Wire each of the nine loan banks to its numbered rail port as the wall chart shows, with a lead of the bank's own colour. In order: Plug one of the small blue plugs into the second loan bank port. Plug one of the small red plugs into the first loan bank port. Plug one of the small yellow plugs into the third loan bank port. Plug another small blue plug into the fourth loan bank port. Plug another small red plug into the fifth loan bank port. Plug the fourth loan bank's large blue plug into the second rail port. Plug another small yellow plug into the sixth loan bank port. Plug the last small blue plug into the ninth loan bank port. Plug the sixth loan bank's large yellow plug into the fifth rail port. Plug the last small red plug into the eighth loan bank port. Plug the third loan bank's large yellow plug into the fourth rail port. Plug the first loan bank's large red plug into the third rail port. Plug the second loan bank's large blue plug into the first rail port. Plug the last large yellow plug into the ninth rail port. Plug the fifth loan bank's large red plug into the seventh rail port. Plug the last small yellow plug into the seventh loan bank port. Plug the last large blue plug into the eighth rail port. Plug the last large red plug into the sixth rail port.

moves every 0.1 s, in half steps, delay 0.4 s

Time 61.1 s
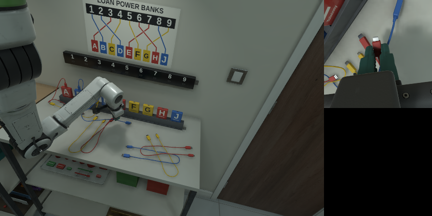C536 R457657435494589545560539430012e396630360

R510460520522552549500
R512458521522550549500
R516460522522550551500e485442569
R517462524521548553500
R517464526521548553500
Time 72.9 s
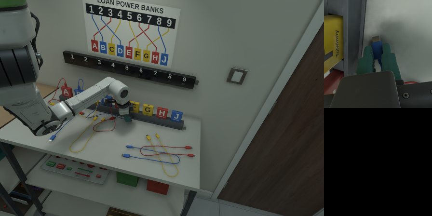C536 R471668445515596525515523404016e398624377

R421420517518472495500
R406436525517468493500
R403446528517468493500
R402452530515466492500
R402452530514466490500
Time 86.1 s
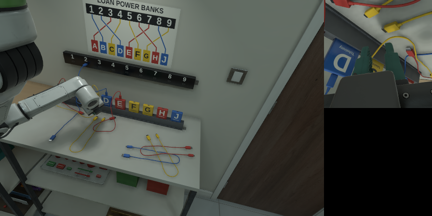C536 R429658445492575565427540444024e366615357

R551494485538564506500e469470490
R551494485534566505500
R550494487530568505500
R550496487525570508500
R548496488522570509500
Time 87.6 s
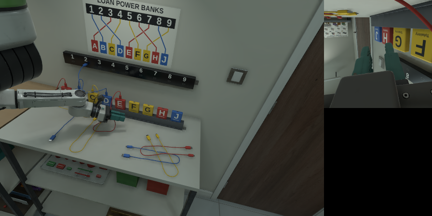C536 R470654432594532512483515597024e356597375

R554494483520554544500
R554494483525552546500
R556494482529548547500
R559494481534544546500
R559494481539540544500
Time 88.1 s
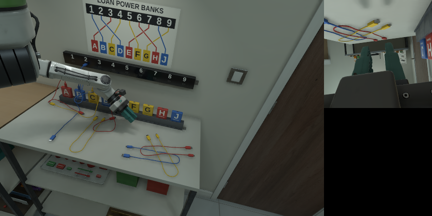C536 R483653427572563469535507594024e374576410

R560496481541538542500
R563500480544536539500
R565504479549532537500
R565514481553530531500
R564528484553526525500
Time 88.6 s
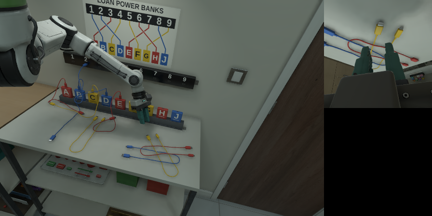C536 R498652423524592471569505572024e412550429

R542544492535518515500e577558474
R520550498
R501536503502500501500
R500514500
R500502500500500500500
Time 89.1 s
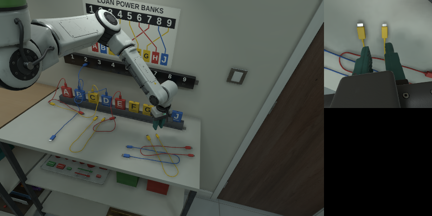C536 R515655418491599513586501551024e454543424

hold
hold
R494522505500508500500e482528503
R490544512498514499500e474552502
R489552513498512499500e477556499
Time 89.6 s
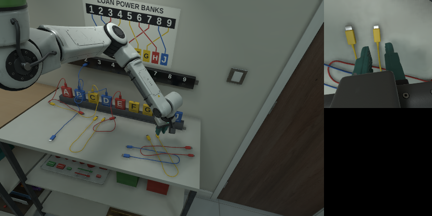C536 R517662418489597520588500548024e457552422

R494544511501508498500e482550496
R496528507
R499510504500502500500
hold
R501500498500500500476
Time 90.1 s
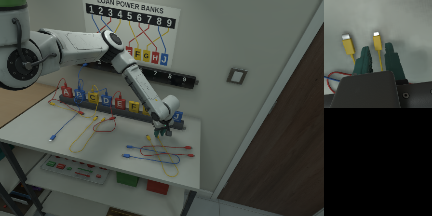C536 R516669420491598520591500542024e454560422

hold
hold
hold
hold
hold
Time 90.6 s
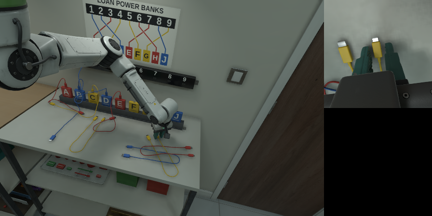C536 R515673421491598520592500540024e453564422

hold
hold
hold
hold
R497474497
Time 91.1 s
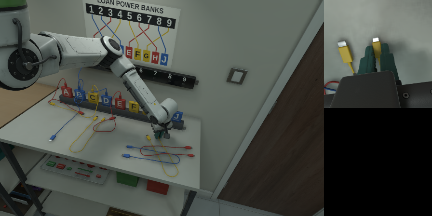C536 R515673421491598520592500540012e453564422

R495448496496498499500
R485430502478494491500
R476428509458486480500
R465434516448480471500
R462442520445476468500
R459450523446472464500
R458456527449470461500
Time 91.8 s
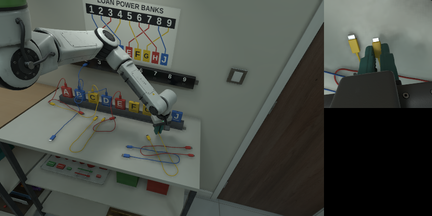C536 R513662421495599510590500543012e448558425

R456462528454466458500
R456468528456462459500
R456472528461456458500
R454476527465452458500
R452478525471450459500
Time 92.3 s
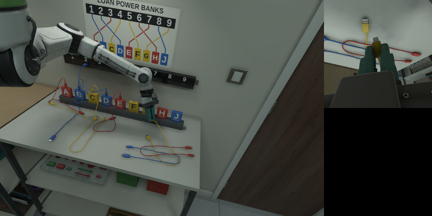C536 R503648427529590467577499564012e414558428

R454478525475448461500
R454480525478444464500
R453482523481440467500
R452482520486436470500
R454482521489436474500
